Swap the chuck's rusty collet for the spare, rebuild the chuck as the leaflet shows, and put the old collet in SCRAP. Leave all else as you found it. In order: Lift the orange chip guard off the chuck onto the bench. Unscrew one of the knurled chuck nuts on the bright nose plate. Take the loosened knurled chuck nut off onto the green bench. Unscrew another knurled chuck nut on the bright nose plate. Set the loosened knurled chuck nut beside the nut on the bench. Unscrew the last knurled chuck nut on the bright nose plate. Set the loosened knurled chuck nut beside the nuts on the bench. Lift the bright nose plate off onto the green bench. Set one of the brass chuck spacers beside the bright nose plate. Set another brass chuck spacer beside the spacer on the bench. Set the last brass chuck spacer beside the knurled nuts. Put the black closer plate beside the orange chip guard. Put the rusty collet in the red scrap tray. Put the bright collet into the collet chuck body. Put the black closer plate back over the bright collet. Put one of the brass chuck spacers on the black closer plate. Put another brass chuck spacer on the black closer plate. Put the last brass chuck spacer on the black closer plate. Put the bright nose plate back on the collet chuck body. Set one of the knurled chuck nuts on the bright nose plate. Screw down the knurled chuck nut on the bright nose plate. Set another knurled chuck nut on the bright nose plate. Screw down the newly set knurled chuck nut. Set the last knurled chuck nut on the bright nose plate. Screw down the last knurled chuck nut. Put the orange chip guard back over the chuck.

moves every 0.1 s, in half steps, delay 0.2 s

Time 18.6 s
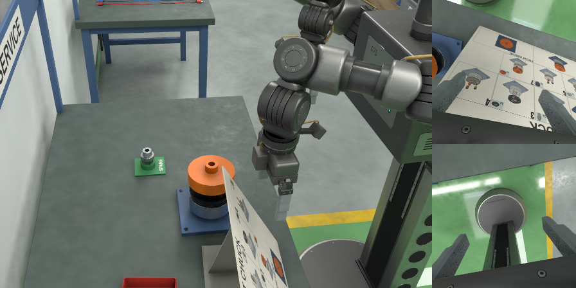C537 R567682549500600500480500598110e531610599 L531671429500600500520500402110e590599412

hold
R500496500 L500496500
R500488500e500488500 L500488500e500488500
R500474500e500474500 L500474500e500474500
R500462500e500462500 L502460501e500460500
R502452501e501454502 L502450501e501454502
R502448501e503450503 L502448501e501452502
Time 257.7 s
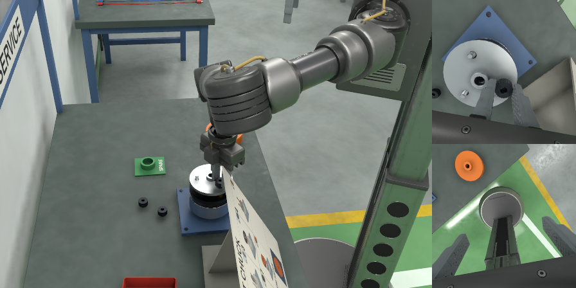C537 R557640587500600500530500595110e549567647 L507707479500600500566500425025e510611425

L500500500500498500514
L500500500500498500511
L498496499499496502500
L498474499499486502500
L494452499500472500500
L474446503500446500500
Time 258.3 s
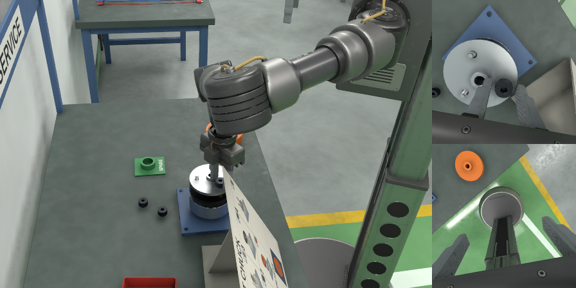C537 R557640587500600500530500595110e549567647 L507707479500600500567500426036e510611425

L452454503500424500500
L432472507500412500500e489478517
L421490506500408500500e484488523
L419506507500408500500e481500526
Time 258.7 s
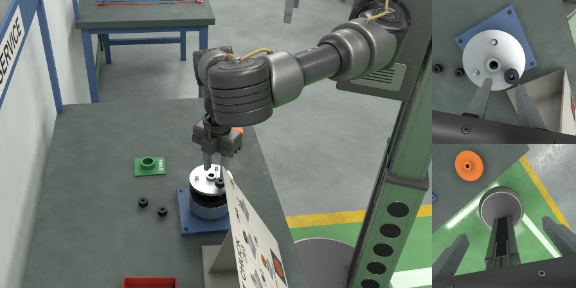C537 R557640587500600500530500595110e549567647 L502698479499600500588501453036e511606424

L421518506500408500500e479510530
L427530504500410500500e478516531
L433540505500408500500
L440552504499408502500
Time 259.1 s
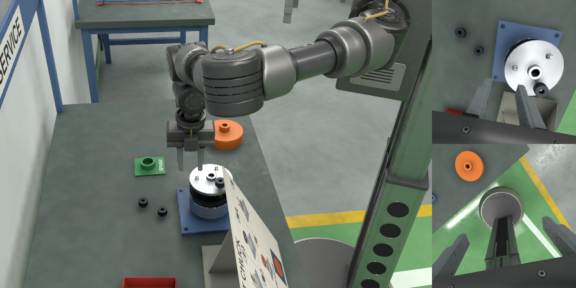C537 R557640587500600500530500595110e549567647 L488697480500600500600500507036e507605429

L452564503499408502500
L462572501499408502500
L472576502499410502500
L482582500499408502500
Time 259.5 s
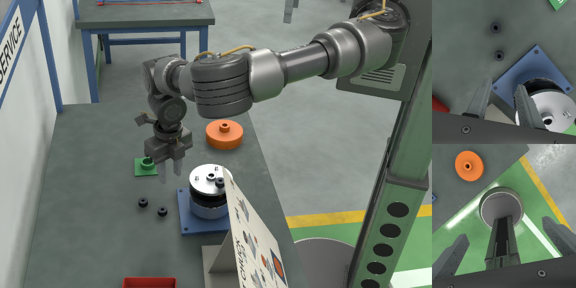C537 R557640587500600500530500595110e549567647 L474708481501600500570500571036e503612436

L488580501501412503500
L494570499499422502500
L497556501499440502500
L500534500500464500500
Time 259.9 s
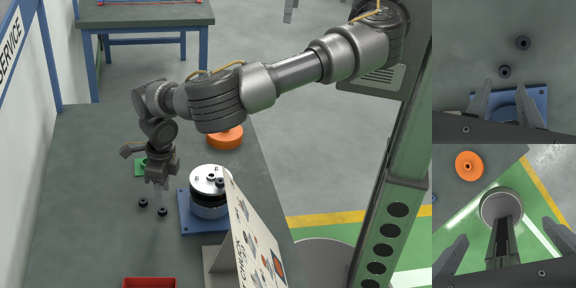C537 R557640587500600500530500595110e549567647 L470724481501600500515500599036e501623440

L500514500
Le500496500
hold
hold
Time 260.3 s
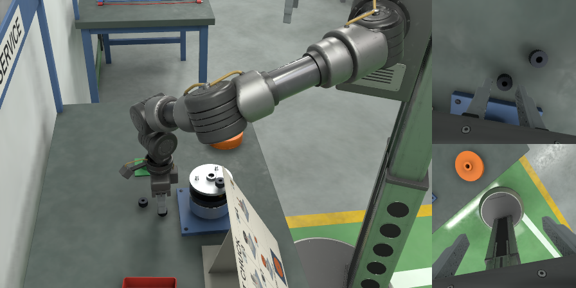C537 R557640587500600500530500595110e549567647 L469731481501600500486500599036e502629442

hold
L501516503
L501530503
L502532501
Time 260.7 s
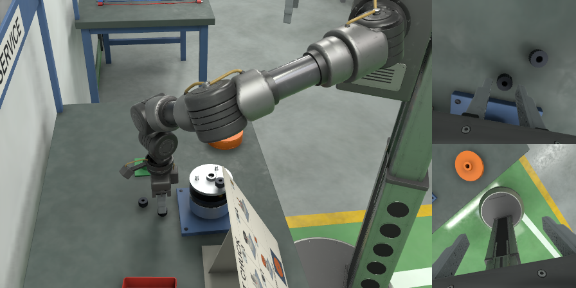C537 R557640587500600500530500595110e549567647 L469731481500600500486500599036e501628442

L500522500
L501512498
L500504500
hold
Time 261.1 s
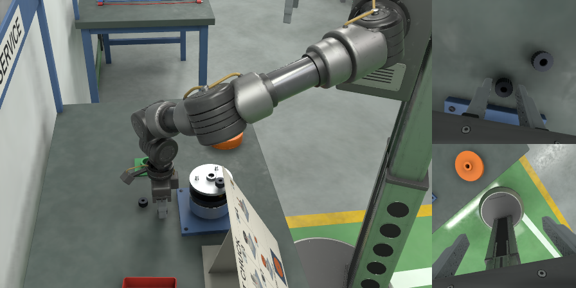C537 R557640587500600500530500595110e549567647 L469736482501600500486500599036e501632444

L502500501499500502464
hold
hold
hold
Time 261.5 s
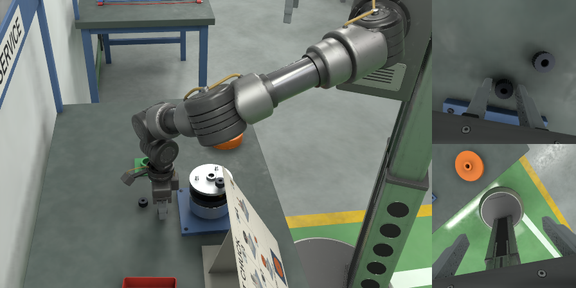C537 R557640587500600500530500595110e549567647 L470737482500600500486500599036e501632444

hold
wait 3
L500476500500468500500
L500452500500436500500
L502436501502414501500
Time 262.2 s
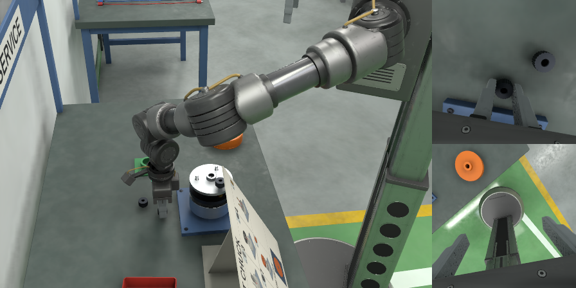C537 R557640587500600500530500595110e549567647 L470737482500600499486501599025e501632444

L506434501500410500500e503472479
L509434500501406498500
L510434503501406498500
L514436503501406498500e504468482
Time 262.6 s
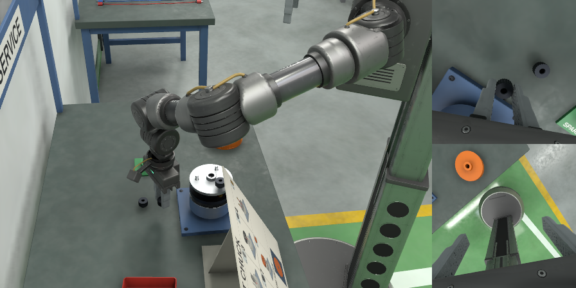C537 R557640587500600500530500595110e549567647 L470727482499600500439500579025e503628439

L516434503500404500500e500452487
L522436504498404499500e498442490
L530440503499404497500e501444489
L535444506501406498500e501444489
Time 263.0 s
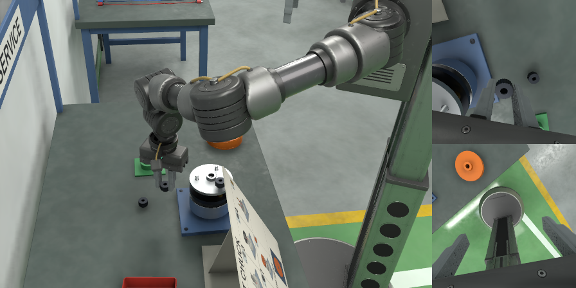C537 R557640587500600500530500595110e549567647 L472713482499600500403499526025e504621436

L541448507500406500500e506442487
L548456506500404500500e508450488
L555464507501406498500e508458488
L558482508501406498500e507484490
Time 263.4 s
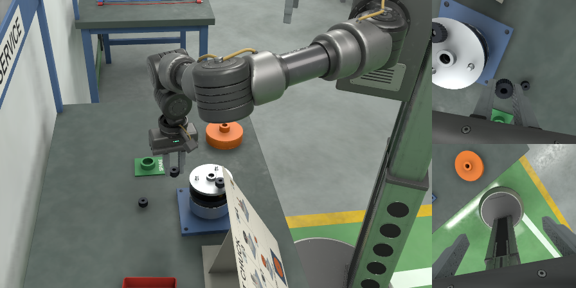C537 R557640587500600500530500595110e549567647 L479702483499600500408499461025e504610433

L554500509501410498500e504500495
L536526504501426498500
L516538503501446498500
L504530500500470500500
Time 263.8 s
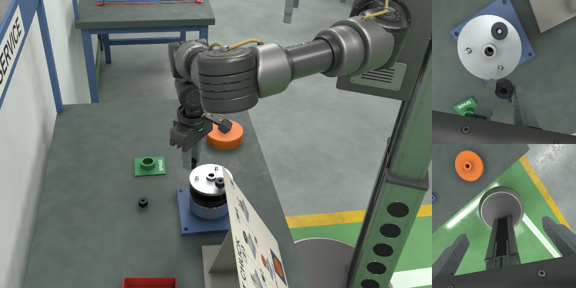C537 R557640587500600500530500595110e548567647 L490698485500600500449500414025e505606431

L500512500
hold
hold
hold
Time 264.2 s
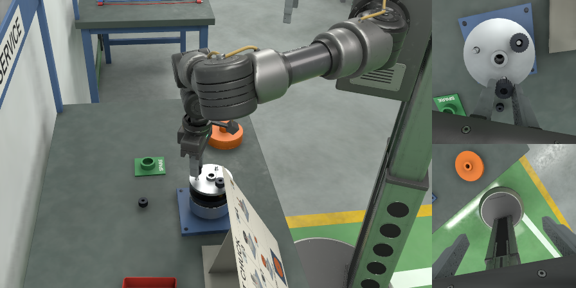C537 R557640587500600500530500595110e549567647 L492703485500600500472500404025e505609432

L500500500
L500504500
L500512500500498500500
L500516500500496500500
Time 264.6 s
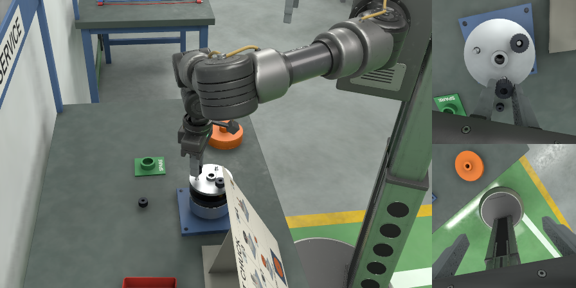C537 R557640587500600500530500595110e549567647 L492703485500600500472500404025e505609432

L500518500
L500514500500498500500
L500510500
hold
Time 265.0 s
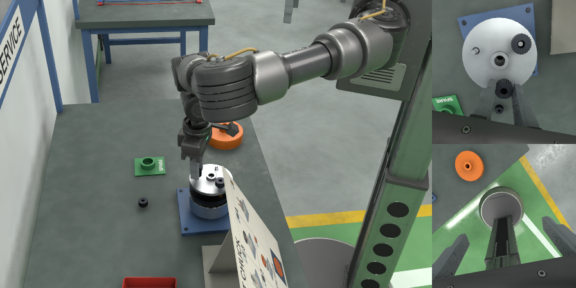C537 R557640587500600500530500595110e549567647 L492706485500600500474500403025e505611432

hold
L498502499500516500500
L498502499500540500500
L498504499500576500500
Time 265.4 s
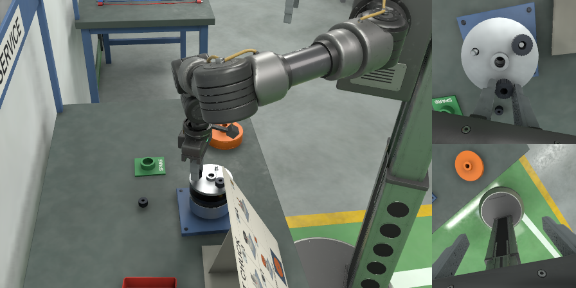C537 R557640587500600500530500595110e549567647 L492707485500600500473500404024e505611432

L498504499500606500500e494492508
L498504499500622500500
L498504499500626500500
L497504501500628500500
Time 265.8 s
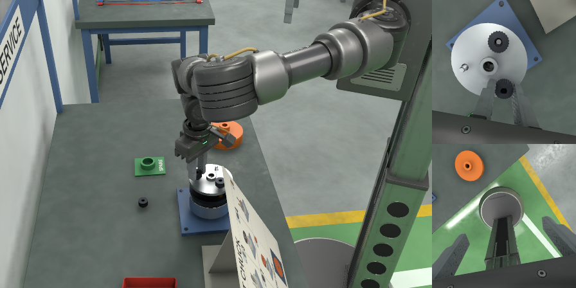C537 R557640587500600500530500595110e549567647 L492707485500600500426500432024e505611432

L497504501500628500500e496492505
L498504499500628500500
L498504499500626500500
L498504499500626500500e496492507
